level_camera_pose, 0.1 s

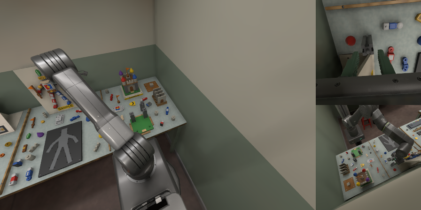R -580 612 638, 0 100 0, 40 0 -92, 37. Base. Camera 744, 0 77 63, 100 0 0
R355653409500600500540500408037 B500500500

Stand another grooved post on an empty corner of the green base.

R354658410500600500545500411037
